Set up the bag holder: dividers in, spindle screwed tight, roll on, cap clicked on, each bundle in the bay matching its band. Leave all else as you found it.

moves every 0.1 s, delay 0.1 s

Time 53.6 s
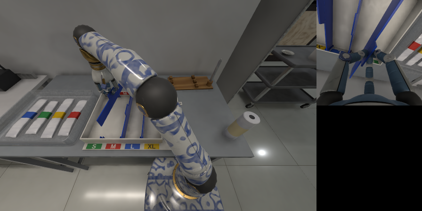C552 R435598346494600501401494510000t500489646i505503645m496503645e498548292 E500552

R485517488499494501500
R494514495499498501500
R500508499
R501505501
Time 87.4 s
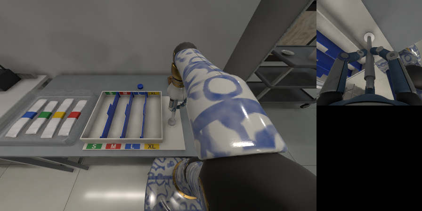C552 R522602329500600500534500406011t500487646i514503646m491510646e523533248 E500552

R501499499500501499500t501520489i468497481m517475482
hold
Ri468498481m517474481
Rt501515492i475495486m516481486
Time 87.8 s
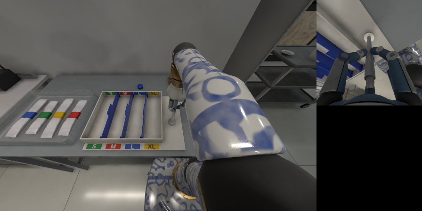C552 R522602329500600500532500405011t500487646i514503646m491510646e523533248 E500552

R501499500500499500500t500505498i491499497m505493497
R501499500500497500500t500499500i500501500m499500500
R501499500500491500500t500499500i501501500m499500500
R501499500500482500500t500499499m499500499
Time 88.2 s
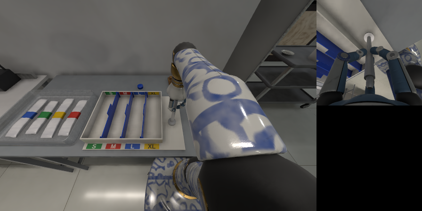C552 R522602329500600500538500407015t500484647i515503646m489511647e523533248 E500552

R500499500500467501500t500499499i502502499m499501499
R500500500499454501500t500498499m499501499
R500500500499447500500
R500500500500446500500t500499500i501501500m498500500
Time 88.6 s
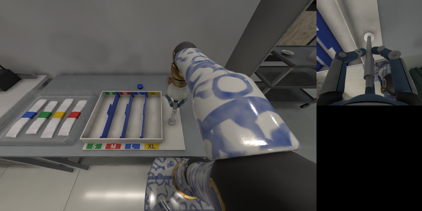C552 R522602329500600500578500437018t500483646i517504645m488512646e526532248 E500552

R500500500500446500500i500503501m497499501
R501500500500446500500t500499501i499504501m496498501
R500500500500445501500
R500500500499446501500t500501501i498501501m501497501
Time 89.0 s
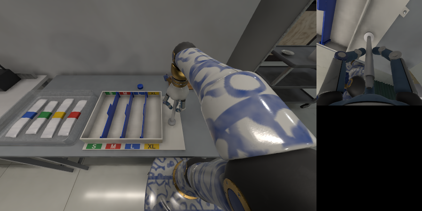C552 R522602329500600500598500520021t500481646i517508646m485510646e531532249 E500552

R500500500499446500500t500505500i496499500m504497500
R500499501500448500500i495498500m505497500
R500499500500460500500t500505500i495498500m505497500
R500500500500475500500t500501499i499499499m503499498
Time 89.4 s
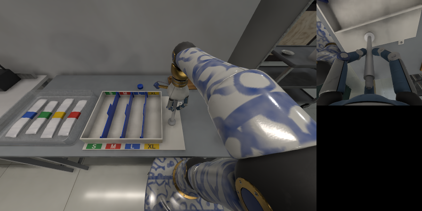C552 R522602329500600500566500575015t500484647i514508647m487508648e533532249 E500552

R500500500500495500500t500509495i490492493m512494492
R500500500500512500500t500516491i481487486m522489485
R500500500500526500500t500521488i475484481m527486480
R500499500500535500500m526486482
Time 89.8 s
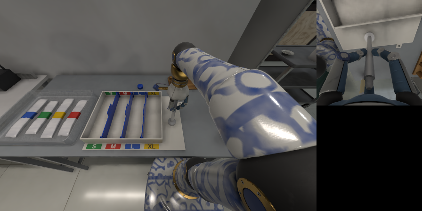C552 R522602329500600500569500572011t500486646i513507646m489507646e533532249 E500552

R500499500500540500500i475486482
R499499501501541500500m522484483
R499499501501541500500i472490482
R499499502500538500500i470492482m518481484
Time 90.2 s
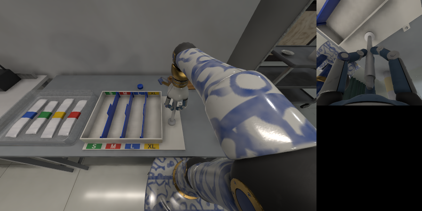C552 R522602329500600500597500523012t500487646i516502646m494511645e531532249 E500552

R500498502500525500500i469495482m516479484
Ri468496481m514477484
Ri469498482m514475484
hold
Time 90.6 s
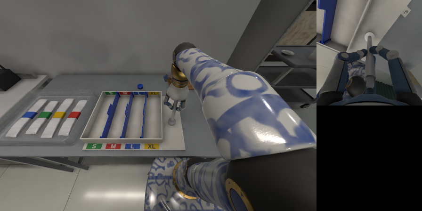C552 R522602329500600500600500501012t500487646i516500645m495512645e531532249 E500552

Rt501514492i475496486m513481487
Rt500505498i491499497m504494497
Rt500499500i501500500m499500500
Rt500499500i501501500m499500500
Rt500499500i502501500m499500500
Rt500499499m499500499
Ri501501500
hold
Rt500499500i501501500m498501500
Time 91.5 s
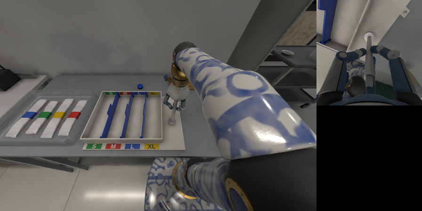C552 R522602329500600500600500501018t500483646i518501646m492514645e531532249 E500552

R500494500t500495501i503506501m492501501
R500486500t500494501i502508501m490499501
R500474500i501507500m491498501
R500463501i500505500
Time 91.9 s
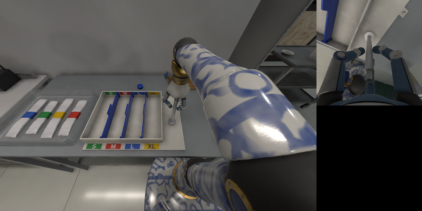C552 R522596329500600500600500501027t500478647i520508646m483513646e531532248 E500552

R500453501t500494500i505505500m492502500
R503450500t500489500i510507500m489505500
R514455497t500484500i514509500m485507500
R528466494499501500500t500483500i516510500m484508500
